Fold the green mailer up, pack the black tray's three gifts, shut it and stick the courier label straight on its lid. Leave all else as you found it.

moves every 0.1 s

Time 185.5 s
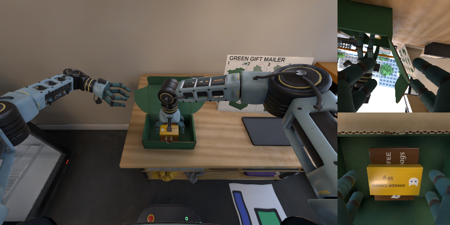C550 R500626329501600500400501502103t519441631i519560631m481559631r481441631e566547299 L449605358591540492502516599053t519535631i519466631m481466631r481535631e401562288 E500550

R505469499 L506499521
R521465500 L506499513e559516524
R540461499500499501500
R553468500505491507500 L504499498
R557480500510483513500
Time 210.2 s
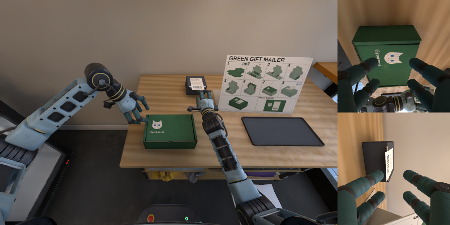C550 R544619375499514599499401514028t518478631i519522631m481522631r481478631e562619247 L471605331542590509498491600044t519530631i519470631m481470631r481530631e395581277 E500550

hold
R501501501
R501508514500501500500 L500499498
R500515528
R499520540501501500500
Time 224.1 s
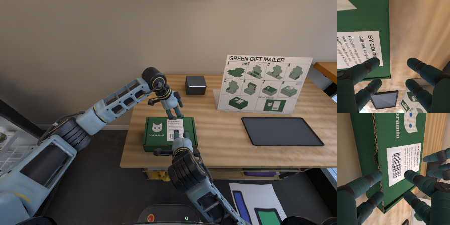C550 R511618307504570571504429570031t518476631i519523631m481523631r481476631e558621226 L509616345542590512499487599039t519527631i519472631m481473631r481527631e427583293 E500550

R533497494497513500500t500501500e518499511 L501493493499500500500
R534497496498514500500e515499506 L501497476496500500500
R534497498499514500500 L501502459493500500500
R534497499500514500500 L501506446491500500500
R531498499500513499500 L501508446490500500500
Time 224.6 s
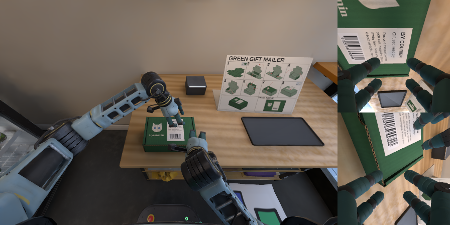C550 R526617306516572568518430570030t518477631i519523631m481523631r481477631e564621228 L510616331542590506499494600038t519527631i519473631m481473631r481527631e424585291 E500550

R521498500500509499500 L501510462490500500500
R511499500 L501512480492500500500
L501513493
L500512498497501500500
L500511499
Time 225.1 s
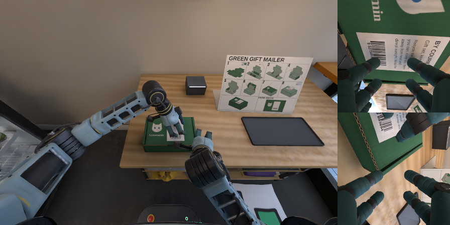C550 R530617306521572566522430569030t518477631i519523631m481523631r481477631e565621227 L510620324542591498499503600038t518527631i519473631m481473631r481527631e422589288 E500550

L500509499
L500509498
L500509498500500500500
L500508498504500500500t501501501
L500508497508500500500
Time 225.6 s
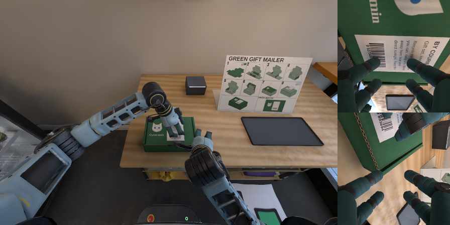C550 R530617306521572566521430568030t518477631i519523631m481523631r481477631e565621228 L510621325542591502499498600037t518526630i519473631m481473631r481527631e422589288 E500550

L501507496511500500500
L500507497511500500500t501501501
L500507499509500500500i500499502
hold
Li500497503
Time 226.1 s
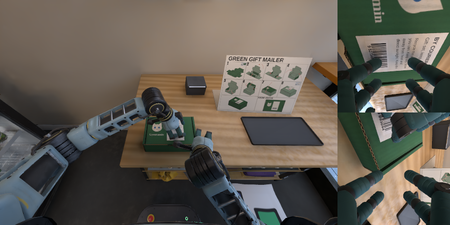C550 R530617307521572567521430568030t518477631i519523631m481523631r481477631e565621228 L510621324542590513499487599036t519528632i519475629m481473631r481527631e419590288 E500550

Lt500499499
Li500496504
Li500495504
hold
Rt500499500i500501500m500501500 Lt500501500i500493504m500499500r500501500
Rt500490500i500510500m500510500r500490500 L500500502t500506500i500486503m500494500r500506500
Re495501496 L500486502i500484503
R500500502r500492500 L487475501501500499500i500483502
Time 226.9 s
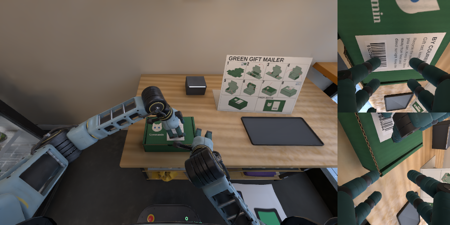C550 R530617306521572566521430569043t518470632i519529631m481529631r481471631e564621227 L510620324541590512499487599046t519531631i519469632m481469631r481531631e419589287 E500550

L467469498500500499500i500491500
L448469496i500502498
R499500498500500500500 L440472496498500500500i500506498
L437473498
R500501501e494499495 L437474498497500500500
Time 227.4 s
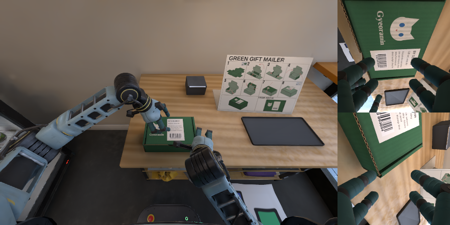C550 R530617306521572566522431569049t518467631i519533631m481533631r481467631e564621226 L491607323542590512499488599051t519533631i519465631m481467631r481533631e404584283 E500550

Re493500494 L437473498
L437473497497501500500i500501500
L450478497
L470487498
hold
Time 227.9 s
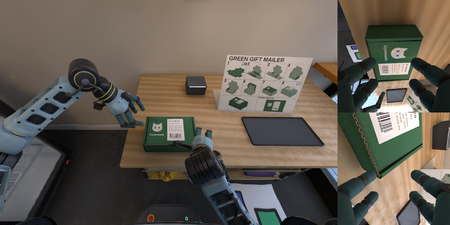C550 R530617307521572566522431569049t518467631i519533631m481533631r481467631e562621225 L468597323543590509499490600050t519533631i519467631m481467631r481533631e390577273 E500550

hold
hold
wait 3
R501500498
hold
R501499498
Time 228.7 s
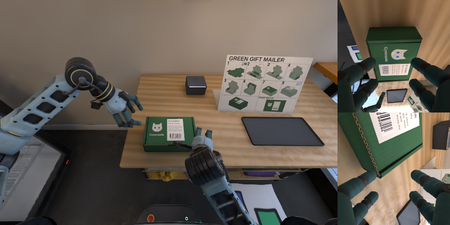C550 R530617307521572566522431569049t518467631i519533631m481533631r481467631e562621224 L467597323543590508499491600050t519533631i519467631m481467631r481533631e389577273 E500550

hold
hold
hold
R515492510500503500500
R529483521500505500500e484501510
R540476529500507501500e480501518
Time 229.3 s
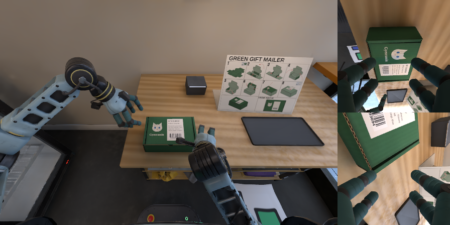C550 R534615310523572565523431568049t518467631i519533631m481533631r481467631e561621227 L467597323543590509499491600050t519533631i519467631m481467631r481533631e389577273 E500550

R543475531500507500500e482501527
R544474532501508500500e481500532
R544474532501508500500e478498536
R544473532501508500500e483495540
R541475529501507500500
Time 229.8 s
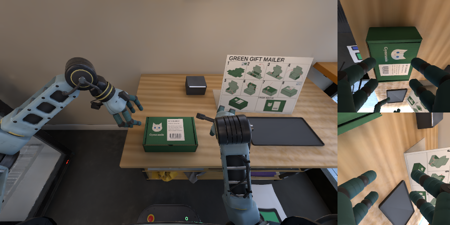C550 R552604323529573563531431565049t518467631i519533631m481533631r481467631e552621240 L467597323542590509499491600050t519533631i519467631m481467631r481533631e389577273 E500550

R529482520
R516490510
hold
R502498500500501499500
hold
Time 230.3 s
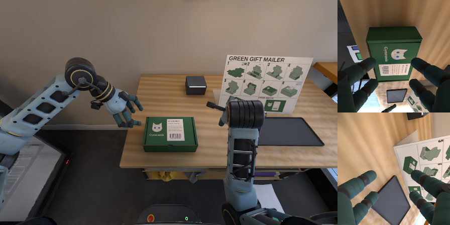C550 R560600329532572562534431564049t518467631i519533631m481533631r481467631e551619247 L467597323542590509499491600050t519533631i519467631m481467631r481533631e389577273 E500550

hold
hold
hold
hold
hold
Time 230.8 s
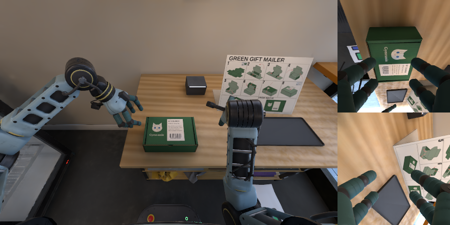C550 R560600329532572561534431564049t518467631i519533631m481533631r481467631e551619248 L467597323542590509499491600050t519533631i519467631m481467631r481533631e389577273 E500550

hold
hold
hold
hold
hold
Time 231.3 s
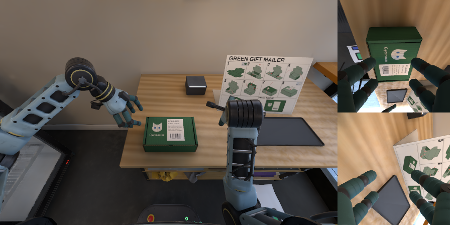C550 R560600329532572561534431564049t518467631i519533631m481533631r481467631e552619248 L467597323543590509499491600050t519533631i519467631m481467631r481533631e389577273 E500550

done
